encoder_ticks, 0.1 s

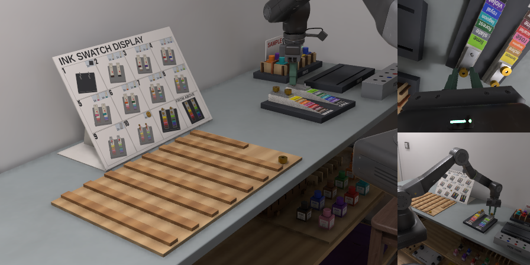R joints 6 66 54 0 60 127, 711 -134 64, 0 0 -100, -73 68 0, 27. Torso joints 466. Base. Camera -627 911 566, 82 -43 -37, -48 -88 -4
2116,2794,2663,2047,2733,3495,27,466,0,0,2048

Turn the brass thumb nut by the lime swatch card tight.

2116,2795,2660,2048,2735,3198,27,466,0,0,2048
